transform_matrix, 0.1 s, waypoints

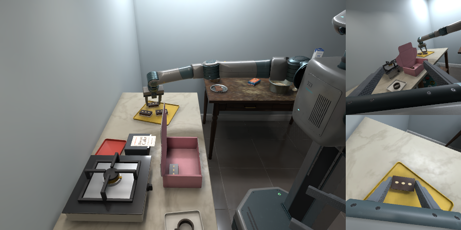R 809 -548 32, 6 -46 -88, -99 -14 0, 73. L 424 419 280, 66 -75 -7, -75 -65 -13, 128. Base. Camera 754 683 740, -5 -83 -55, -100 7 -1
right matrix: 0.123 -0.990 0.063 0.809 -0.875 -0.139 -0.463 -0.548 0.467 0.002 -0.884 0.032; gripper: 0.073
left matrix: -0.052 -0.749 0.661 0.424 -0.138 -0.650 -0.748 0.419 0.989 -0.130 -0.070 0.280; gripper: 0.128
base: 0.000 0.000 0.000

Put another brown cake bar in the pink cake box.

right matrix: 0.124 -0.990 0.068 0.808 -0.873 -0.141 -0.466 -0.547 0.471 -0.002 -0.882 0.051; gripper: 0.069
left matrix: -0.052 -0.749 0.660 0.424 -0.138 -0.649 -0.748 0.420 0.989 -0.131 -0.070 0.279
